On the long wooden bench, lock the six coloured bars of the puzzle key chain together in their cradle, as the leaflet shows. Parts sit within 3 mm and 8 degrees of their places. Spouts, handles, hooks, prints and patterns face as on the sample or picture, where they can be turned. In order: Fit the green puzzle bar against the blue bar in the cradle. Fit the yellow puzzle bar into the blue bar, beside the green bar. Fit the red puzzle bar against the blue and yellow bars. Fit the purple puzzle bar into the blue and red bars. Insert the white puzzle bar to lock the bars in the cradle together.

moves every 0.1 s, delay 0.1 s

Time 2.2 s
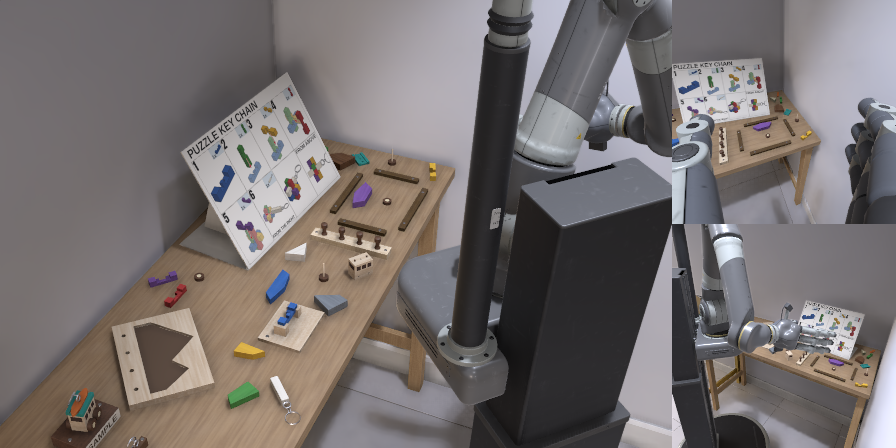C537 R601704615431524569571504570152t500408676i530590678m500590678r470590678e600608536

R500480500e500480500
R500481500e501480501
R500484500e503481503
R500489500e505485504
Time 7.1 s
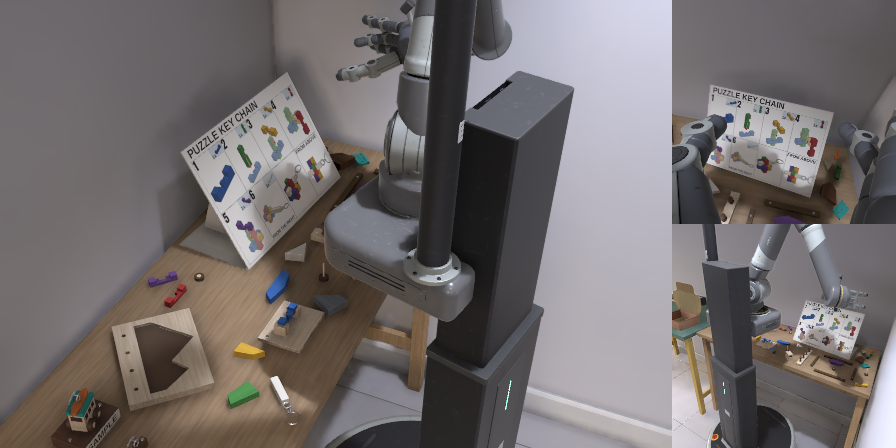C537 R513697655408530524524496597125t500423676i530619662m500572678r470619662e551596586

R506513520510495485500t500507500m500487500
R506515521510495485500t500508500m500487500
R506516521510495486500t500509500m500487500
R505517521510494486500t500509500m500487500
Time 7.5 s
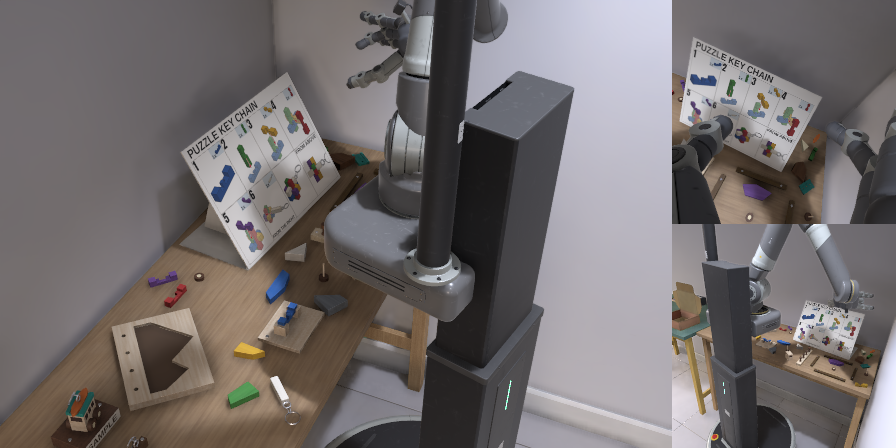C537 R516703664415547524514477596104t500430676i530619662m500557678r470619662e549597588

R505519522510493486500t500509500m500488500
R504522523510492486500t500509500m500488500
R503523523510492487500t500510500m500488500
R502524523510492487500t500510500m500488500
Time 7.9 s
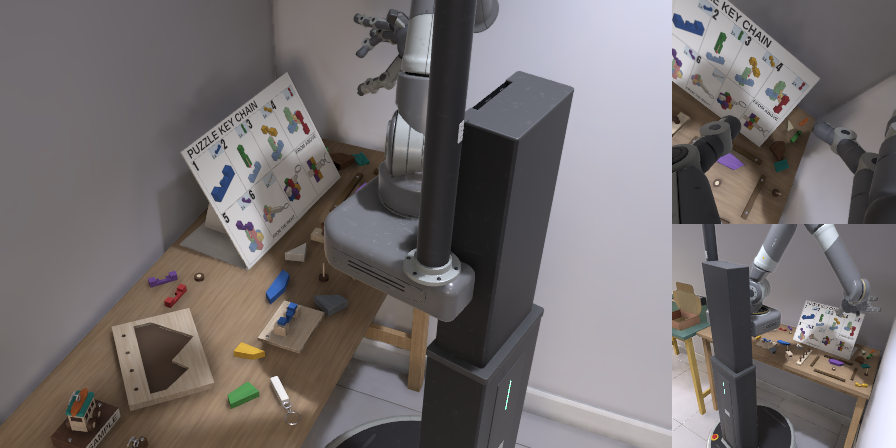C537 R518712674423560522497462592080t500440676i530619662m500543678r470619662e548599594

R502525523511492487500t500510500m500488500
R501527522511491487500t500511500m500488500
R500527522510491487500t500512500m500490500
R499527522510491488500t500512500m500495500
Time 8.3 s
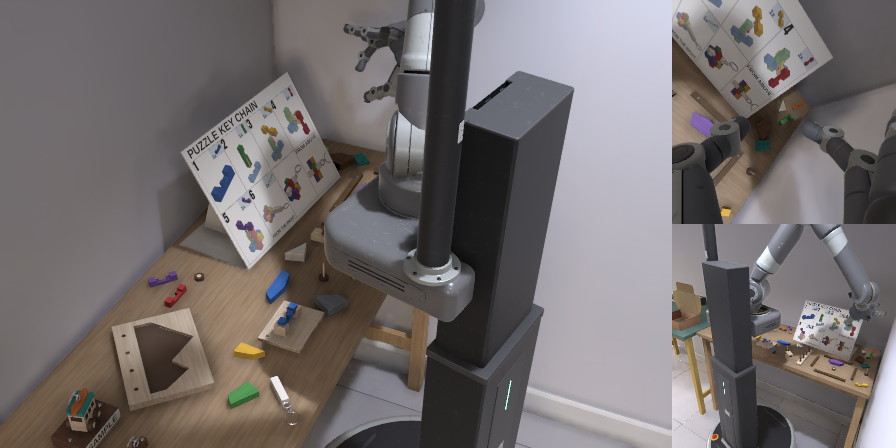C537 R520722683431569522479452585059t500449676i530619662m500531678r470619662e546604602

R498528521510490488500t500512500m500497500
R497528520510490488500t500512500m500498500
R496527520510490488500t500512500
R496527519510490488500t500505500m500499500r500505495
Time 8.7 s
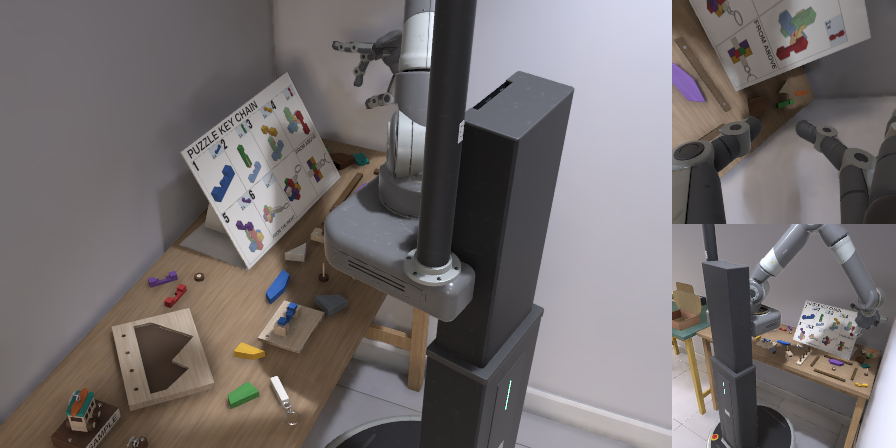C537 R519736694443579523454446570037t500463676i530619662m500523678r470619662e544610611

R495526517510490489500t500503499i500504496m500494499r500504496
R495525516510489489500t500505500i500505495m500500501r500505495
R495524515510489488500t500504499i500505496m500497499r500505496
R494522514510490488500t500501500i500506495m500503500r500506495
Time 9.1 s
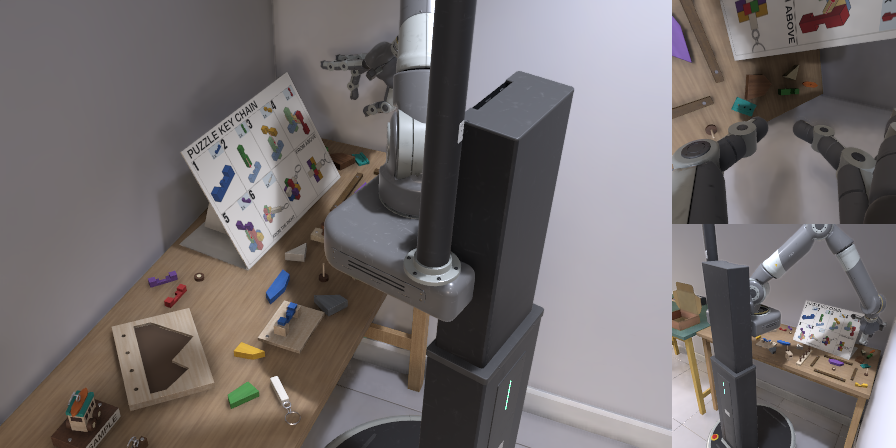C537 R518746701451583526437446556028t500470676i530619662m500521678r470619662e542617618

R493521513510490489500t500503500i500505496m500502500
R493520512510489489500i500504496
R493520511510489488500i500502498
R493519510509491489500
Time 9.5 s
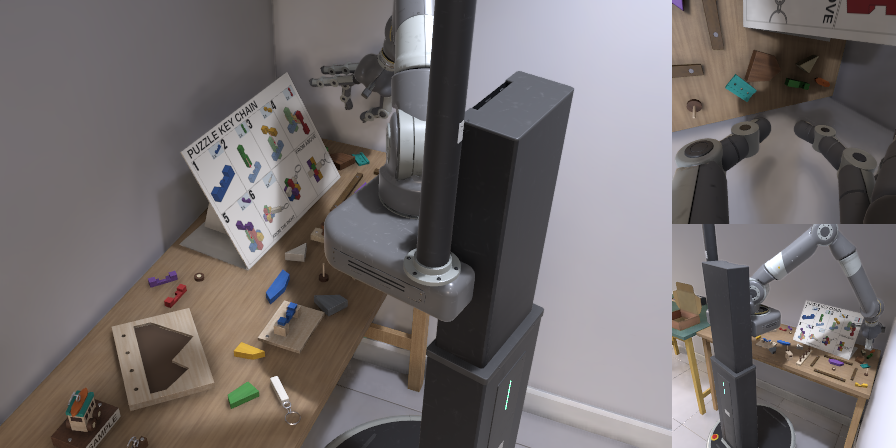C537 R515756708461587531420452536025t500473676i530623658m500522678r470624658e539622623

R493518509507493492500
R496514507504495495500
R498509504502498497500
R499504502
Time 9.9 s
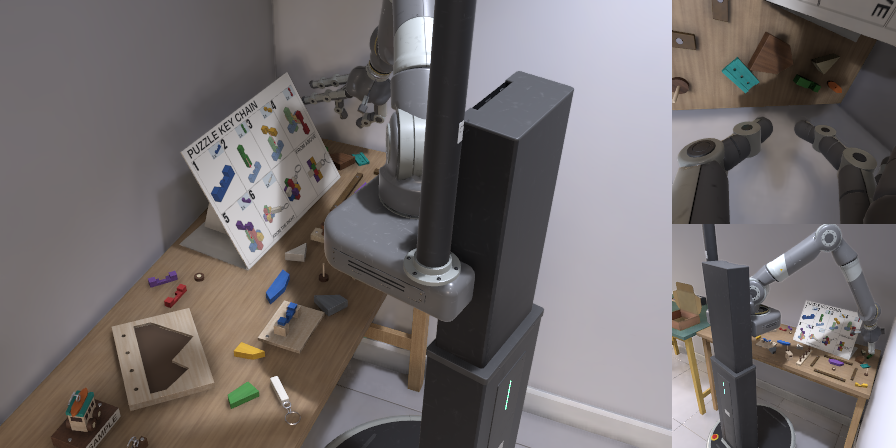C537 R513765712469588536410461519024t500475676i530625657m500522678r470624657e538626627

R499501500501500500500
R500500500
hold
hold
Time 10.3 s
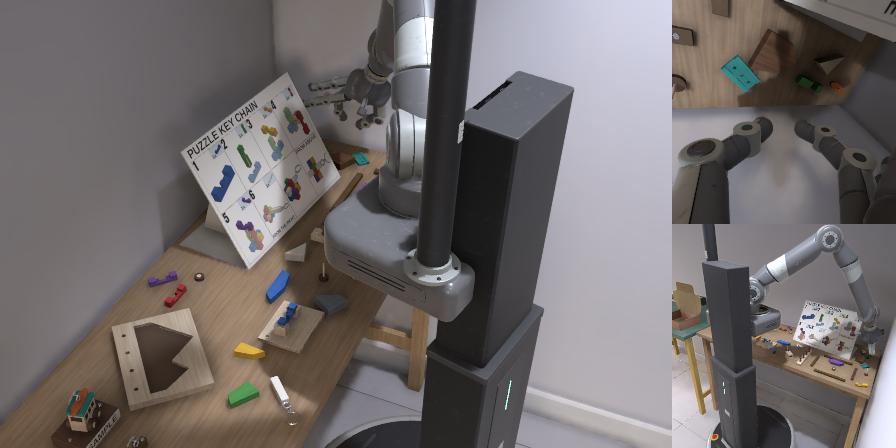C537 R512767713470588537409462518024t500475676i530625657m500522678r470624657e538627627

R497502502500498499500
R493505506501496498500
R485509510501494496500
R480512513502491495500
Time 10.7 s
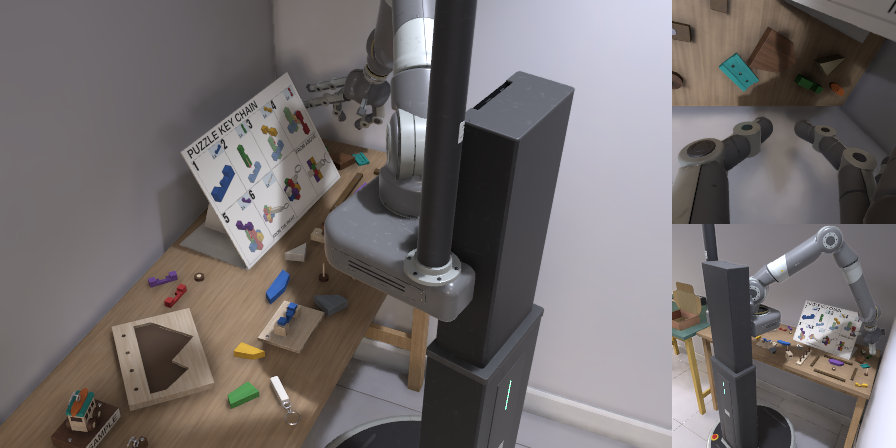C537 R511768714470588536408463515024t500475676i530625657m500522678r470624657e537629628

R475513514502488493500
R473514513502485492500
R473514510503484492500
R476514507503485493500
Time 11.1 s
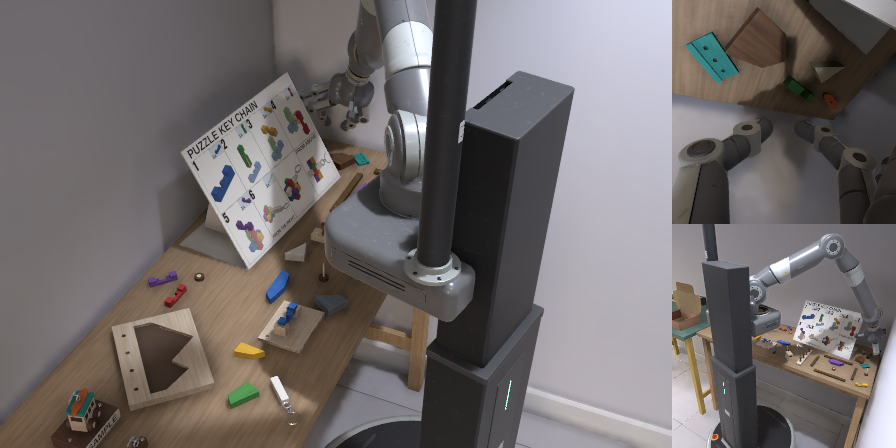C537 R501773720473590533404472497024t500475676i530625657m500522678r470624657e526636632

R480511505503485493500
R482510503504484493500e485511502
R485509501504484494500e489510502
R488509500503484494500e493509502
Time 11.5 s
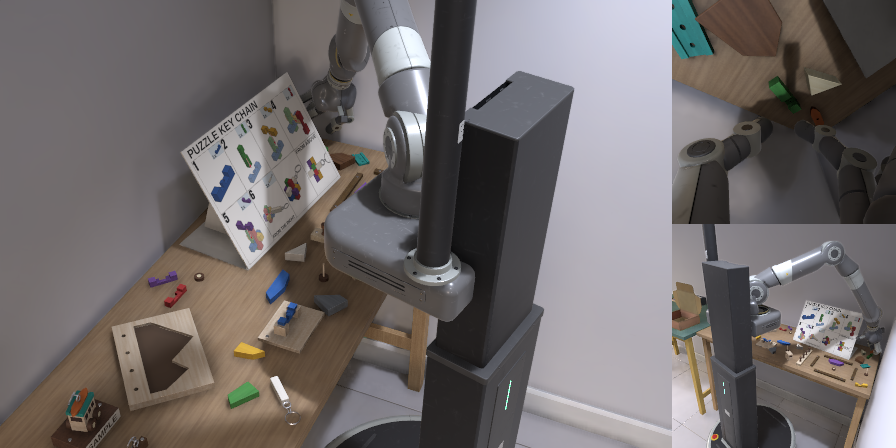C537 R493778722475592531405482476024t500475676i530625657m500522678r470624657e518643634

R490508501503485494500e495508502
R492506502503487495500e496506502
R494504501502490496500e497505502
R496502502502493498500e498504501
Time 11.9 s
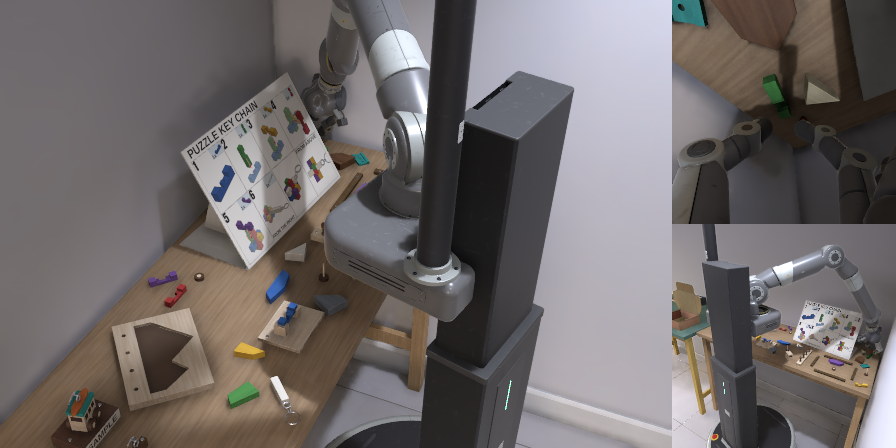C537 R487782723476592530412493453024t500475676i530625657m500522678r470624657e515647635

R498501501501496499500e499502500
hold
hold
R500504500500500500500
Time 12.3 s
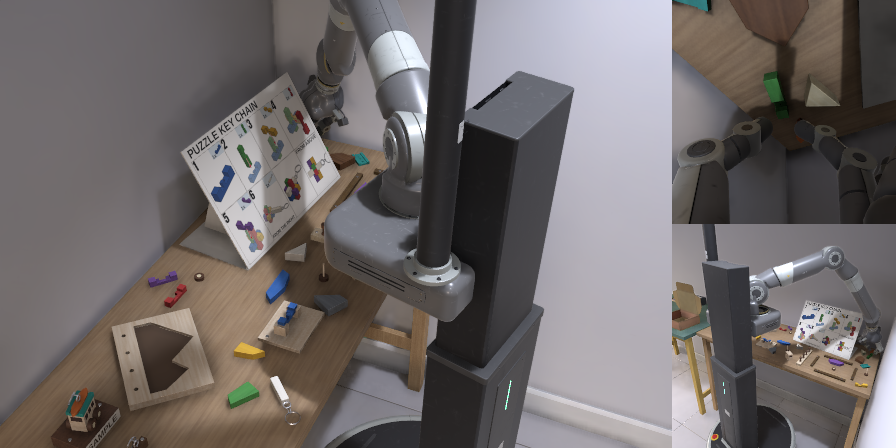C537 R486783723477593529417496445024t500475676i530625657m500522678r470624657e514648636

R499507501500499500500
R499509501
R500508500500499500500
R501507499
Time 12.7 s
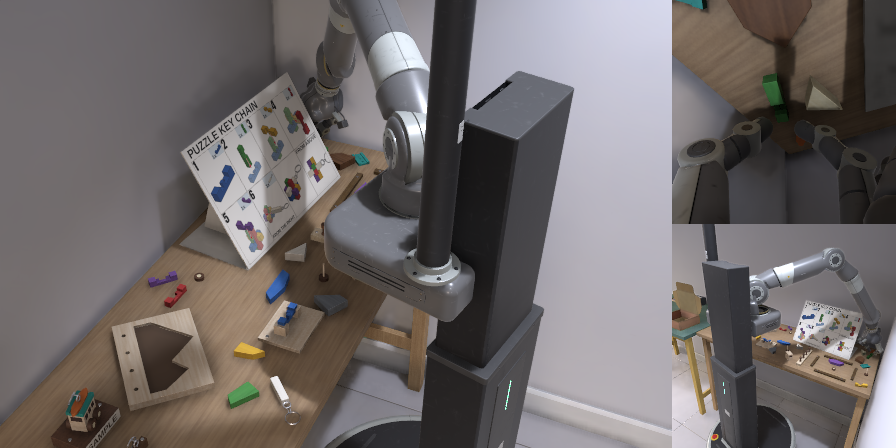C537 R486786724476593529417496444024t500475676i530625657m500522678r470624657e514650637

R501505500
R500504500
hold
hold
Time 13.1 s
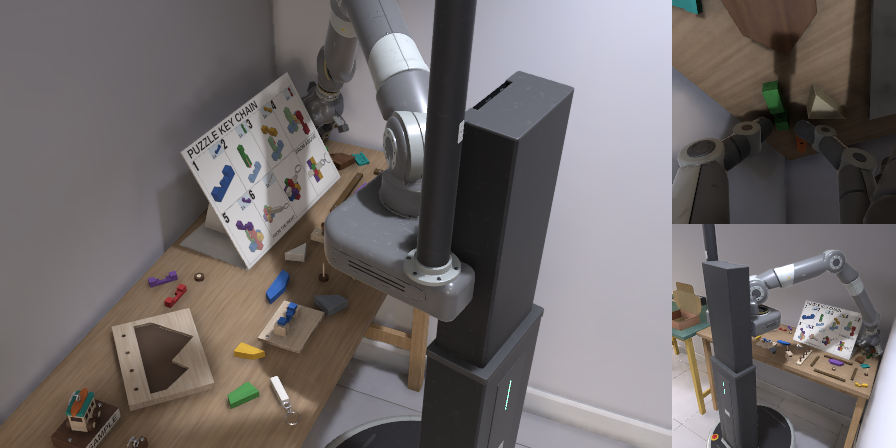C537 R486788724476593529418496443024t500475676i530625657m500522678r470624657e515652638

R500502500t500504500m500496500
R500504501t500505500
R499504501m500495500
Rt500504500m500495500
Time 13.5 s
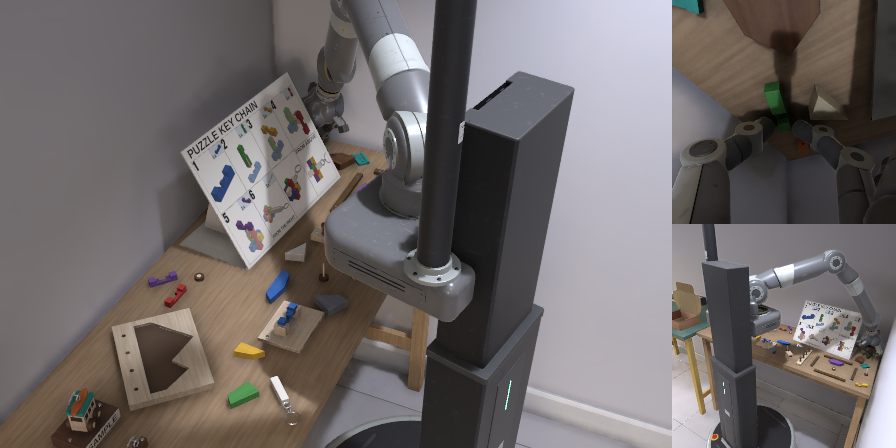C537 R486788724477593529417497444018t500478675i530625657m500519678r470624657e515652638

Rt500504500m500495500
Rm500495500
Rt500500501m500499499
Rt500503499i500497502m500495498r500499501
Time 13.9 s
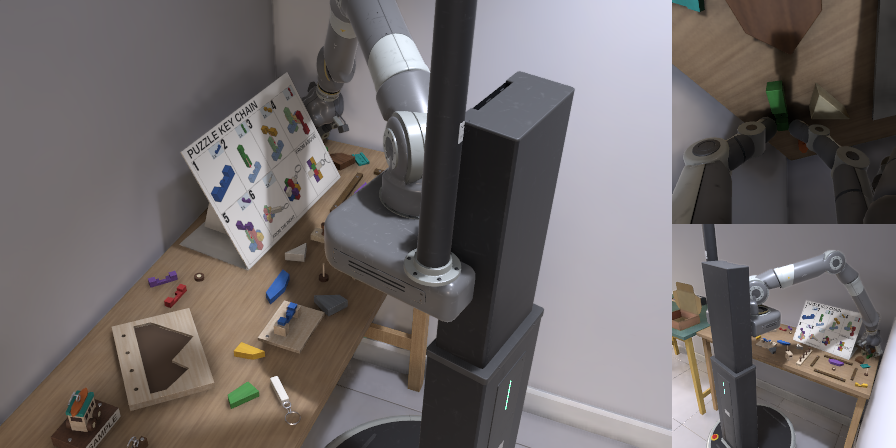C537 R486788724477593530417497444013t500480676i530625657m500516679r470624657e515652638

Rt500505498i500493506m500491496r500495504
R498501499t500507497i500493506m500489495r500491508
R498497499i500492506m500490496
R499493499t500507497i500492506r500492506
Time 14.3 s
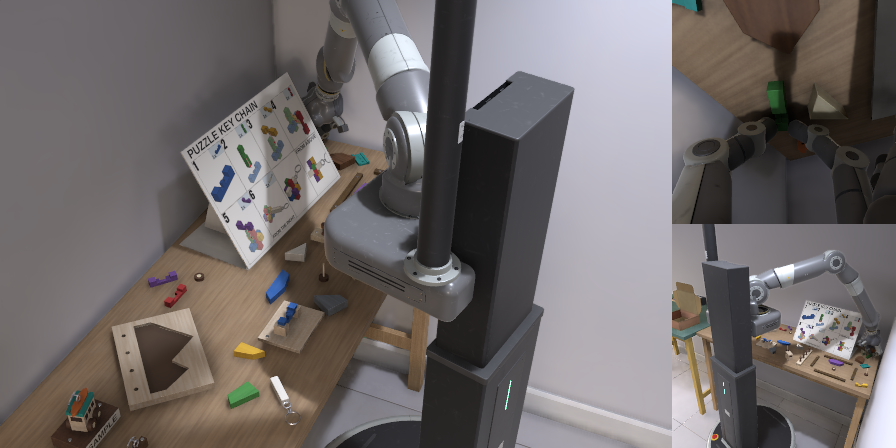C537 R486788724477593529418497444010t500480675i530619662m500514677r470619662e515652638

R501489500t500505498i500492506m500494498r500492506
R501488500t500503499i500492505m500497499
R500489500i500492505
R500494500i500495503r500500499
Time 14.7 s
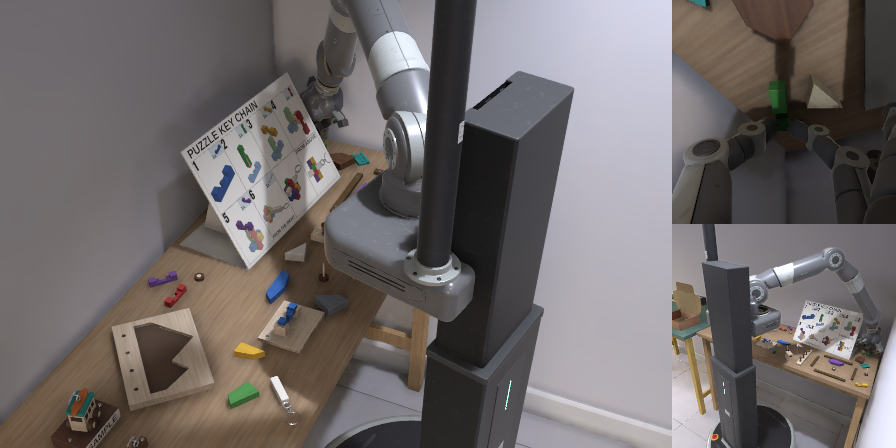C537 R486784724476593529418497443011t500481675i530609669m500515678r470611668e515649637

R500498500r500503498
Rr500502498
Ri500501499r500498501
Rr500499500
R501499499500502501500r500498501
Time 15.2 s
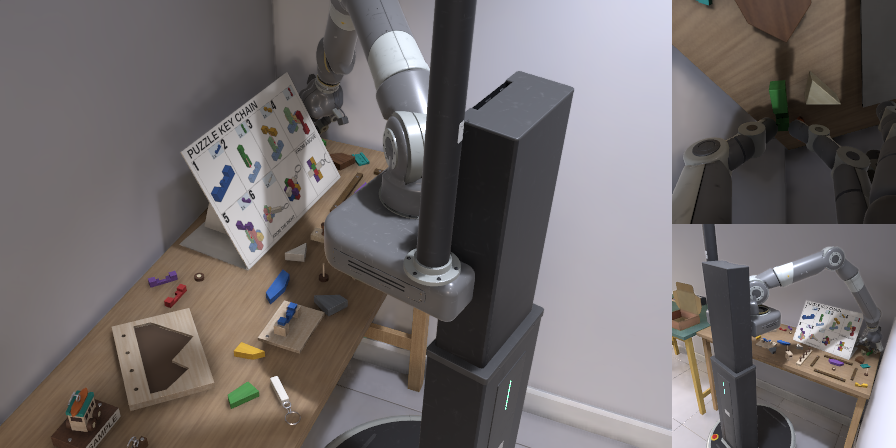C537 R486783724476593529418496443011t500481675i530606671m500515678r470611668e515648636

R503498498499505502500r500498501
R505497497498509503500
R506495497498512503500
R508494497497514504500m500495498r500498501
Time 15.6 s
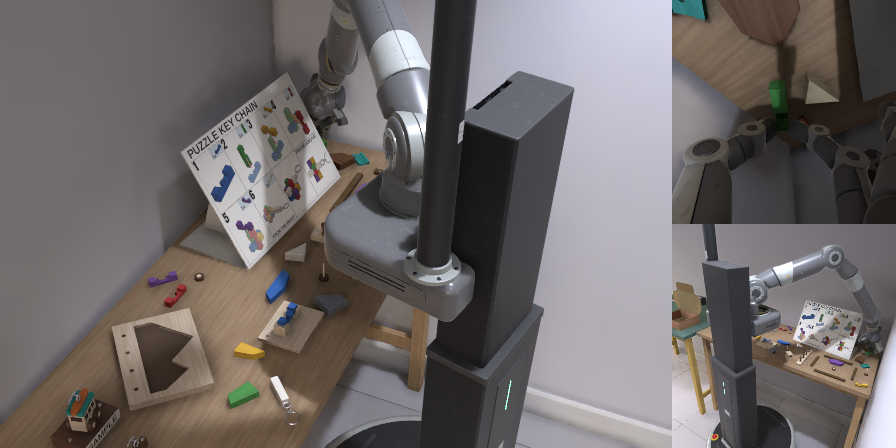C537 R487782723476592529414493450011t500481675i530607670m500515678r470608669e515647636

R510493498497516505500t500504499i500498501m500493498r500497502
R514492499497517505500i500495503m500492498r500495503
R516490499498516505500t500505498i500494504m500491497r500492504
R520489497498516505500t500506498i500493504m500490496r500493504e507487495
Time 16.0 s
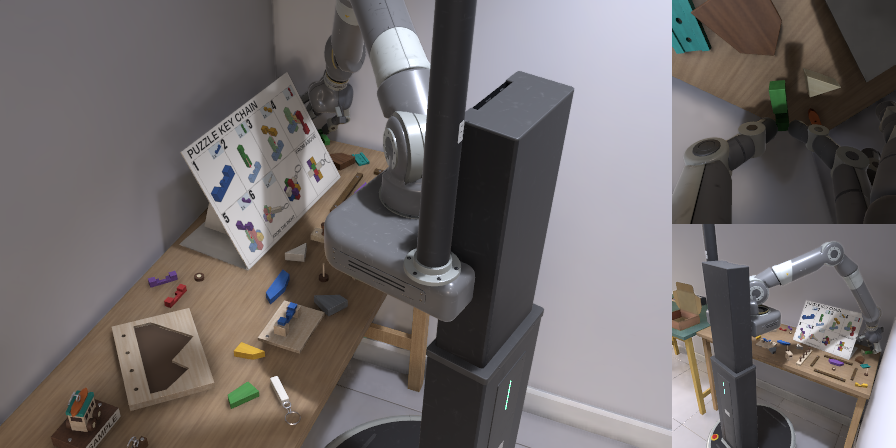C537 R491779723477592531405485472011t500481675i530605670m500515678r470606671e516643634

R526487495499516505500t500507498i500493504m500490496r500493504e512483494
R532486491500516506500i500494503r500495503e524479493
R536483487500515506500m500490496r500496502e534476492
R539481484500513506500i500497501e540475489
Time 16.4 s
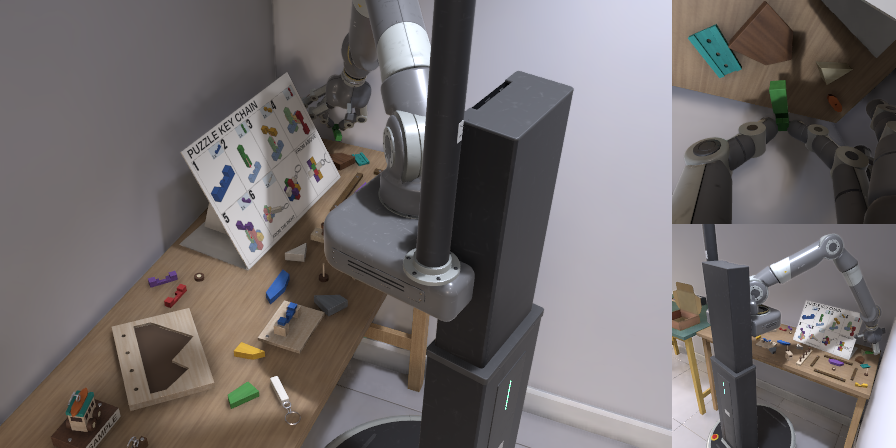C537 R504773719477590537403476500010t500481675i530597675m500514678r470597676e523636632

R539479482500510506500t500506498m500491497r500498500e542475486
R538478479499508505500t500505498m500493497
R536476477498506505500t500506498m500491497
R531476473497503505500m500490496
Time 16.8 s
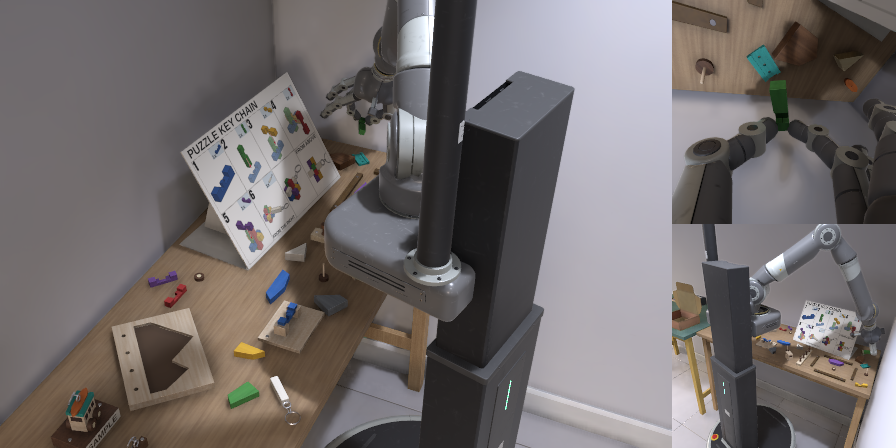C537 R521763711476588540406468514010t500481675i530594676m500515678r470594676e541624625

R527476470497502504500t500507498m500489496
R521478469498501503500
R514482471498499502500
R509488477498499502500
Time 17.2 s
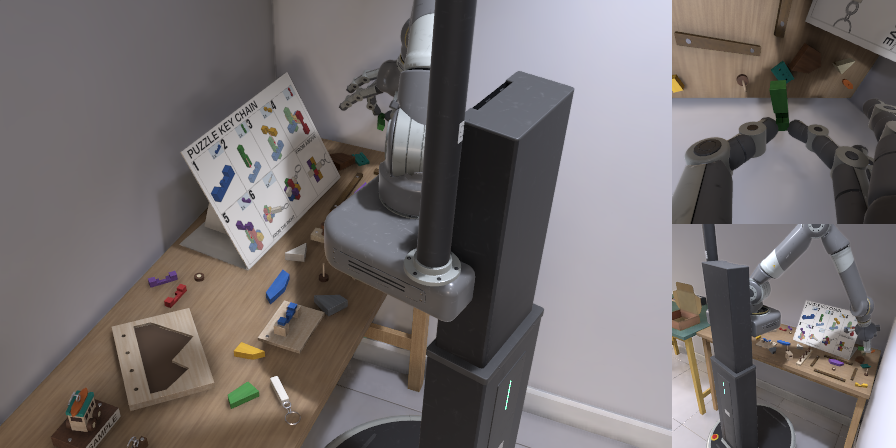C537 R532753698472588539409463518010t500481676i530594676m500514678r470594676e551613614

R504493483
R502497491t500506498m500491497
R500499497t500504499i500501499m500494498r500502500
Rt500503499i500506497m500495498r500506498
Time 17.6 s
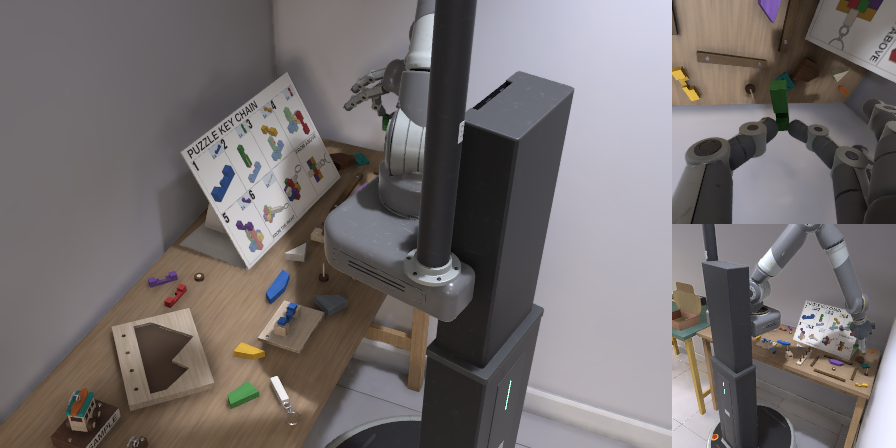C537 R534750691471588538409462518010t500481676i530595676m500515678r470594676e553609608

Ri500509496r500508496
Ri500509496r500508496 B499500501
Ri500507497r500507496 B495500507
B486500519
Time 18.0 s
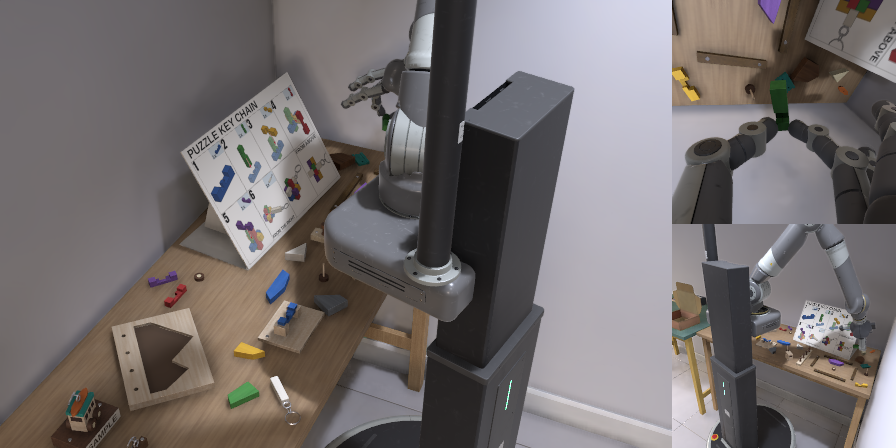C537 R534750691471588537409462518011t500481676i530603672m500515678r470603672e552609608

B475499533
R500499498i500501499r500502499 B465499545
B457498554
B450497564
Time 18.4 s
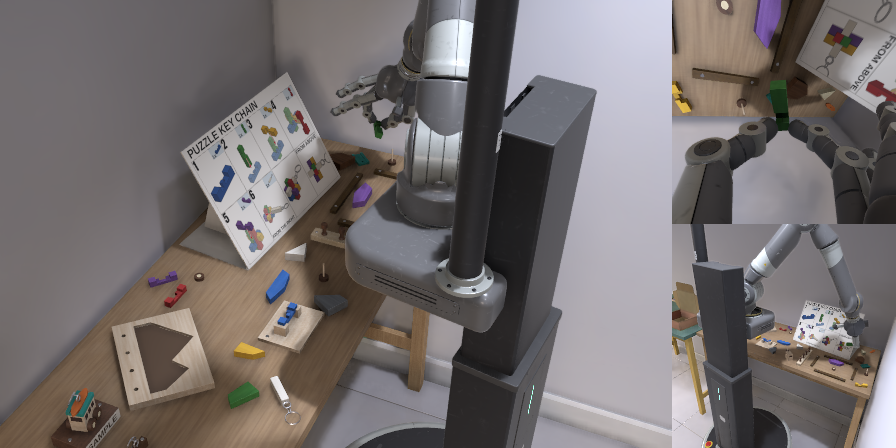C537 R527750682467588534408462508011t500481676i530606671m500515678r470607670e554609602

B445496570
R500499499 B443496572
B443496572
B444496571
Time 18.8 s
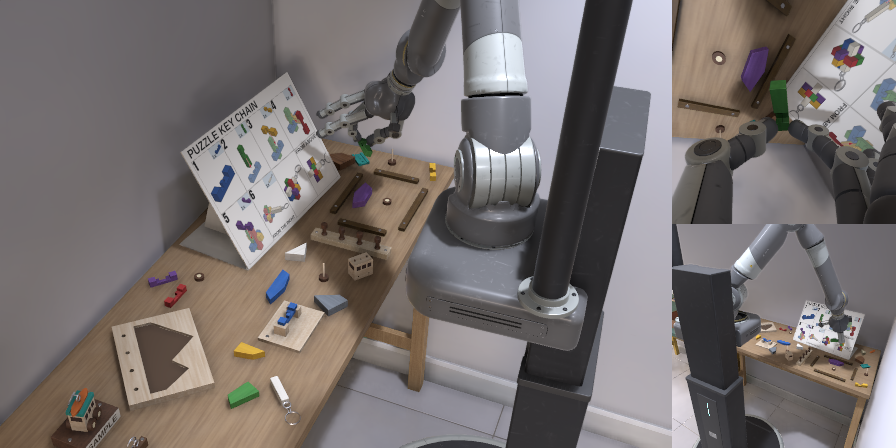C537 R519750663461588527408462490011t500481676i530607670m500515678r470607670e561609589

B446496568
B451497561
R500500501 B458498552
B467498542
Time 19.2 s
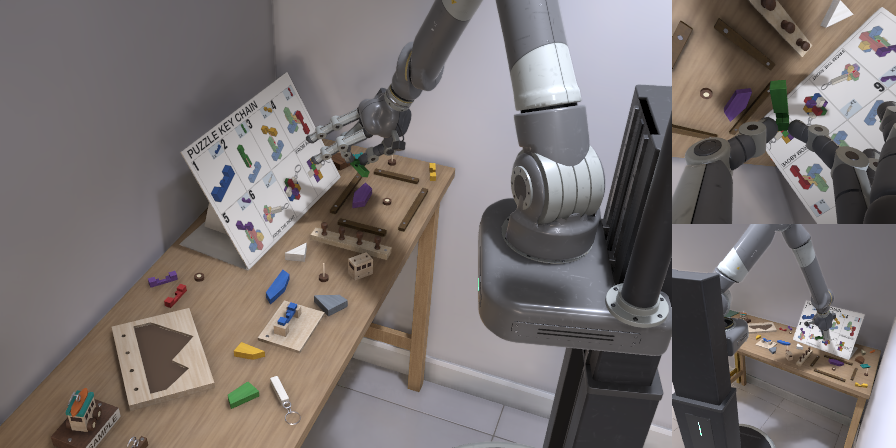C537 R514750639456588517413462469011t500481676i530607670m500515678r470607670e571609578

R499501501 B476499531
B486499516
R501500502
hold
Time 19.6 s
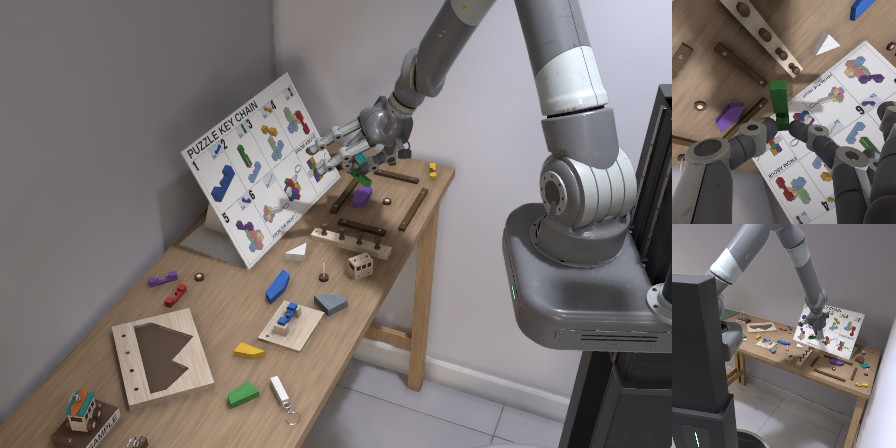C537 R514750631455588514415462463011t500481676i530607670m500515678r470607670e577609574

hold
R500500499
hold
hold
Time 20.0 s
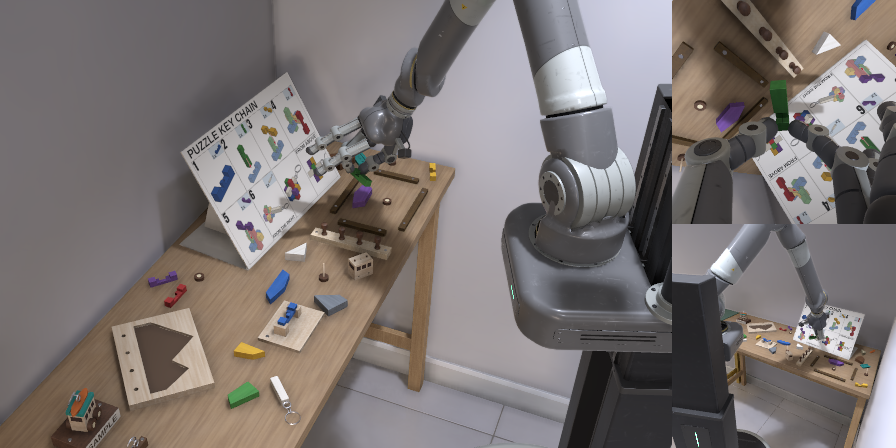C537 R514750632455588514415462463011t500481676i530607670m500515678r470607670e577609574

hold
hold
hold
R499500496 B500500500
R497499490501498499500
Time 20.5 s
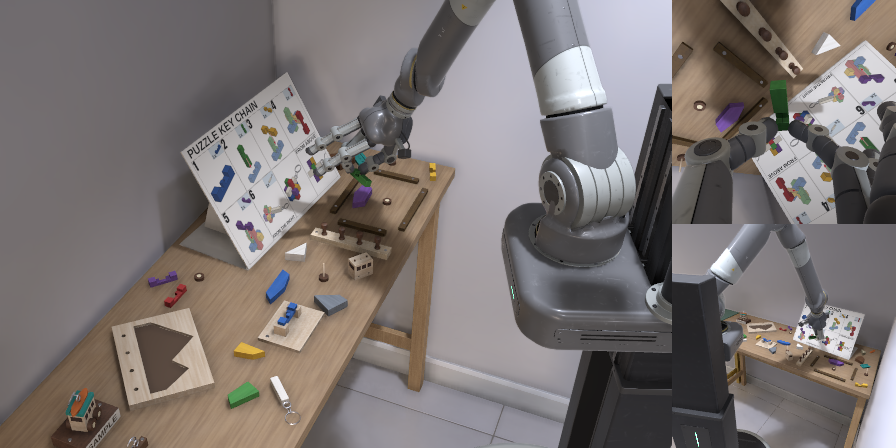C537 R514750632455588514415462463011t500481676i530607670m500515678r470607670e577609574

R494494483502495498500
R491490477503493498500
R489487472504489496500
R488486469504485495500
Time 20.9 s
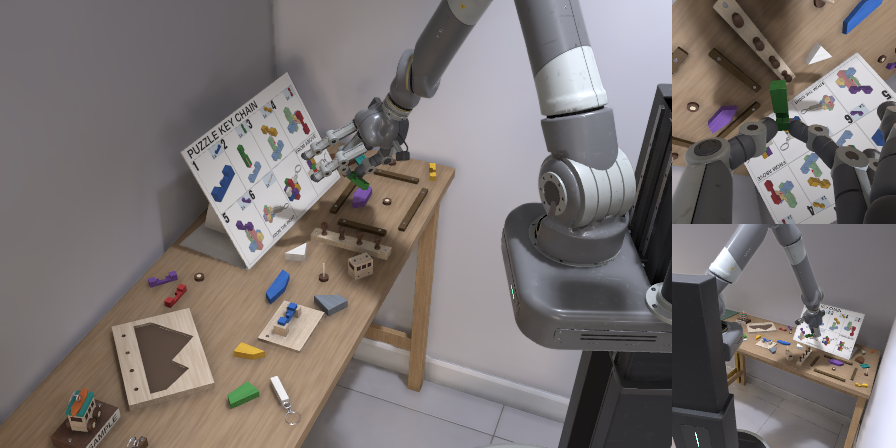C537 R512748626455589513417464458011t500481676i530607670m500515678r470607670e576606569

R486487469505483495500
R487490469505482494500t500504498i500499501m500493497r500498501
R488493469505483495500t500505498i500496502m500492497r500496502
R487496466504483495500t500506498i500493504m500491497r500494503
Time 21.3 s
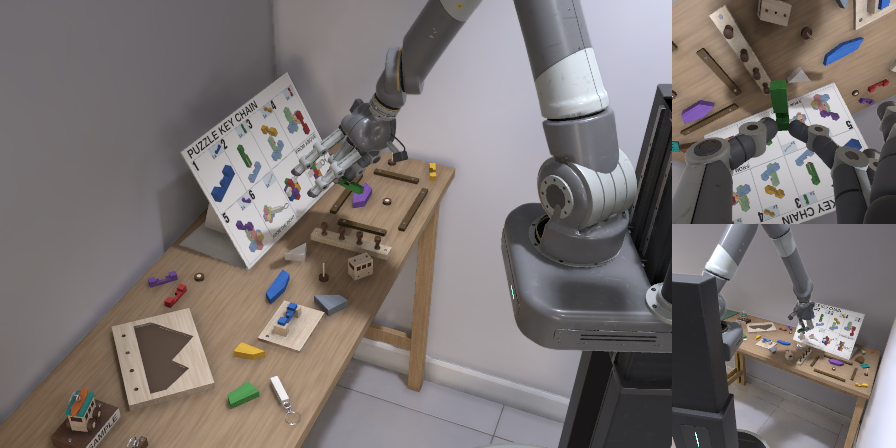C537 R505742611460591510428476435011t500481676i530607670m500515678r470607670e572601559

R487500463504483495500t500507497m500490496r500493504
R487503462504483496500i500493504m500489496r500492504
R487507460503482496500i500494503
R488510458503482497500r500495502
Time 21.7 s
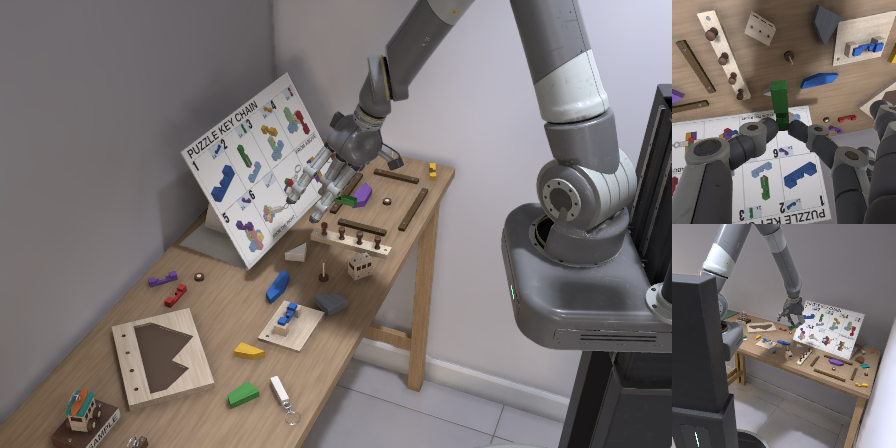C537 R500742596464593506447485417010t500481675i530600674m500515678r470600674e569599551

R488514457502483497500
R490517457502483497500t500506498i500498500m500490496
R490520456502483498500t500505499i500499500m500492497
R491523457502483499500t500502499i500503499m500495498r500503499
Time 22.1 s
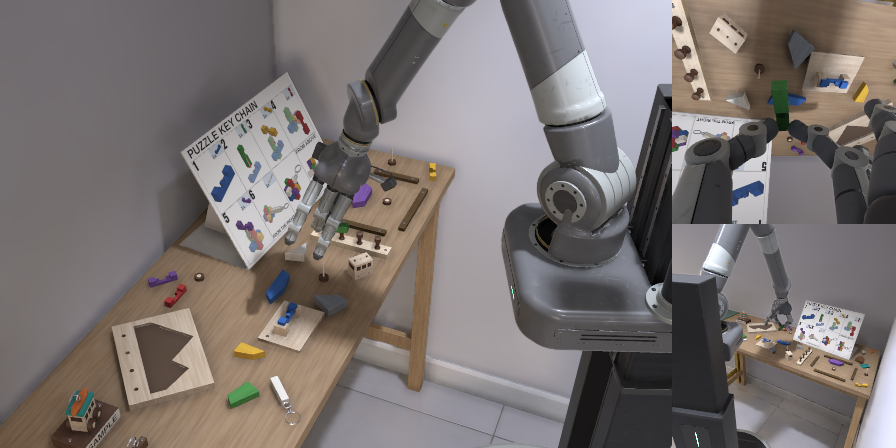C537 R494748577468595501470491405010t500482675i530595676m500515678r470595676e564600549

R493525457502483499500i500507497r500507497
R494526458501483500500t500503499i500508496r500508496
R495527458500483500500i500507496r500507496
R497528460500483500500t500504499r500505497
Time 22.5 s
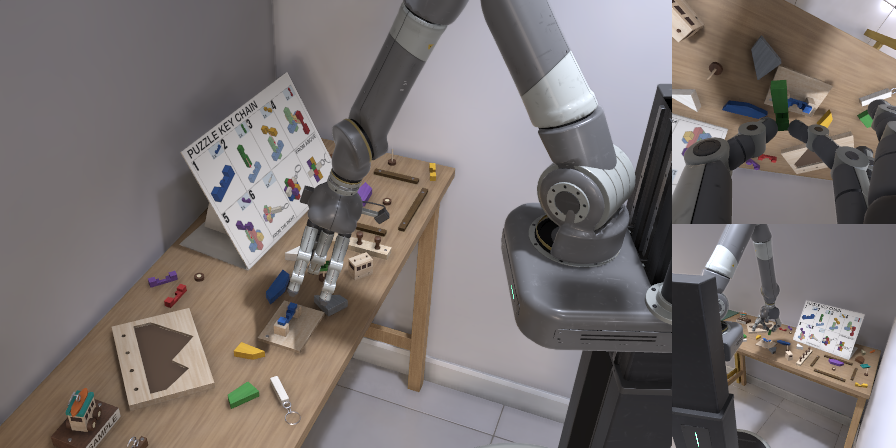C537 R491759558470595496496494400011t500481675i530600674m500515678r470601674e556605551

R498528461500483501500t500505499i500502499m500493498r500502499
R499527463500482502500t500505498i500498501m500492497r500498501
R500525466500482503500t500506498i500495503m500491497r500494503
R501523468499483504500t500507498i500493504m500490496r500493504
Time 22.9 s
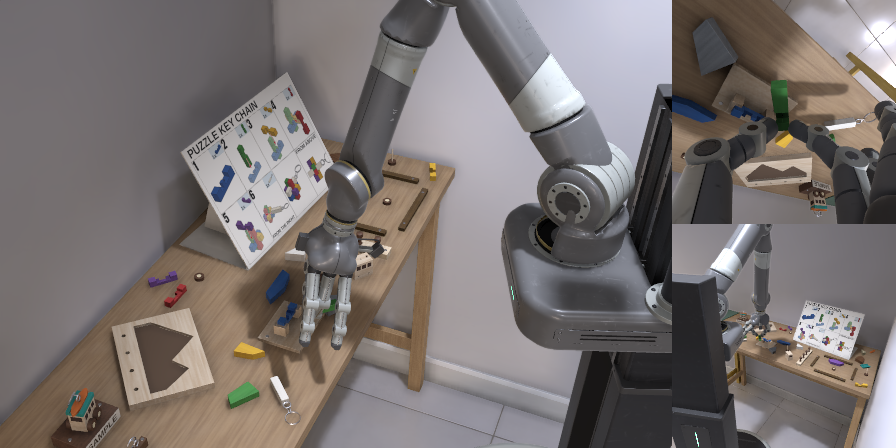C537 R490771540472595488523495403010t500481676i530604672m500515678r470604671e546614556

R502521471499484504500t500507497i500494503m500488495r500494503
R503518476499487504500i500495502r500495502
R502513482499492503500
R501509488499496502500t500506498i500498501m500490496r500498501
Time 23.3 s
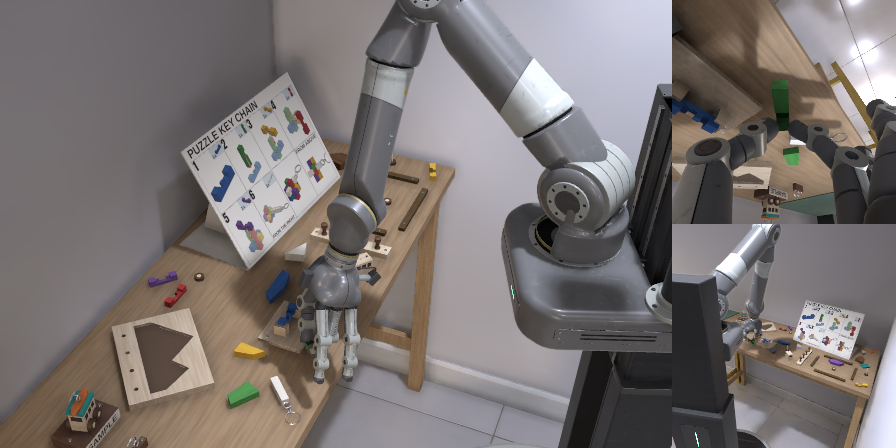C537 R490781527470593481545496411010t500482675i530597675m500515678r470597675e539624563

R500511494t500503499i500501500m500494498r500501500
R500514499i500505498m500495498r500505498
R500513501i500508496r500508496
R501508501t500503499i500508496r500508496
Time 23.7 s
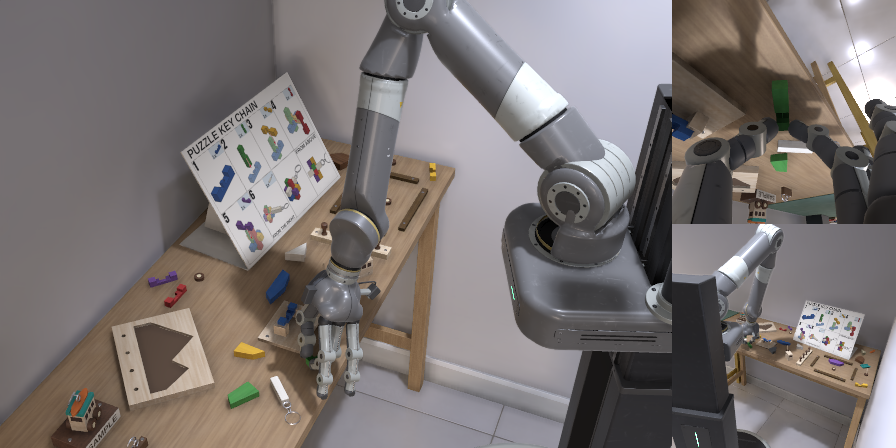C537 R490786524469593479549496413010t500481675i530597675m500515678r470597675e535630566

R501504500i500507496r500507496
hold
hold
hold
